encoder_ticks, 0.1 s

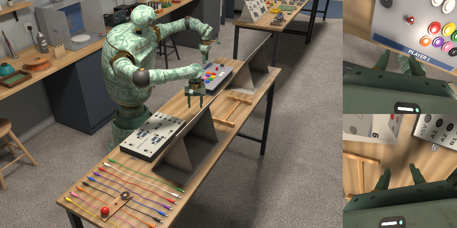R joints 119 47 -107 99 -111 99 -87, 544 -255 92, 0 0 -100, -96 -28 0, 53. L joints 106 62 -85 117 134 -117 93, 465 283 113, -1 0 -100, -2 -100 0, 52. Torso joints 208. Base. Camera 946 -1665 1035, -30 77 -56, 94 33 -5
3402,2586,826,3170,780,3171,1054,53,3251,2755,1083,3383,3567,712,3111,52,208,0,0,2048

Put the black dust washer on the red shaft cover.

3402,2583,826,3170,780,3172,1057,52,3249,2758,1084,3382,3565,714,3106,52,208,-6,-30,2029
